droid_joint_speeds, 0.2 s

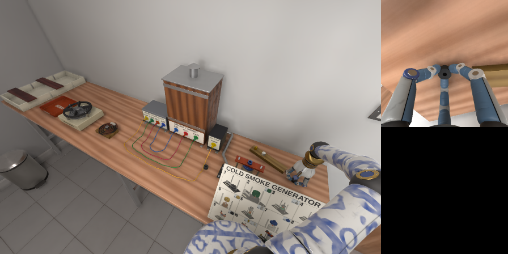R joints 63 69 40 73 -48 55 -23, 488 -373 815, 0 0 -100, 99 16 0, 20, tips 0 -17 146, 15 9 146, -17 10 146. Torso joints 580. Base. Camera 23 156 1609, 73 4 -69, 6 -100 0

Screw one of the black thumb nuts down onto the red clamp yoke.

[0.00, 0.00, 0.00, 0.00, 0.00, 0.00, 0.00, 0.85, 0.000, 0.006, -0.006, -0.006, -0.002, -0.009, 0.007, -0.004, -0.010, 0.000, 0.000, 0.000, 0.00]
